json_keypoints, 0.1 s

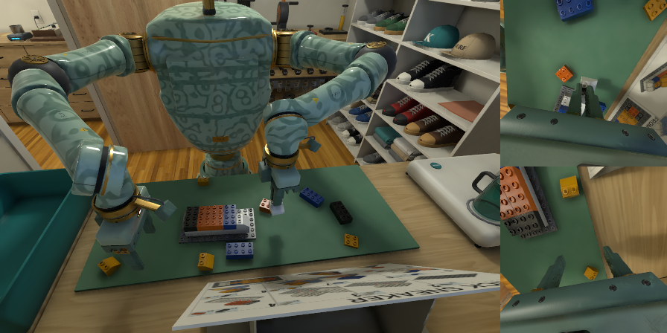R 603 -164 934, 0 0 -100, 100 -8 0, 71. L 514 131 941, 0 0 -100, 99 12 0, 8. Base. Camera 880 21 1366, -75 9 -65, 12 99 0
{"right": {"points": [602.9, -164.3, 1054.4, 557.2, -160.3, 934.5, 648.2, -167.3, 934.3]}, "left": {"points": [514.4, 131.1, 1061.5, 528.2, 133.0, 941.4, 500.0, 129.5, 941.5]}, "base": [0.0, 0.0, 0.000]}

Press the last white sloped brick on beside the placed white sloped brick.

{"left": {"points": [511.5, 121.0, 1061.3, 520.7, 123.4, 941.2, 501.2, 117.6, 941.3]}}
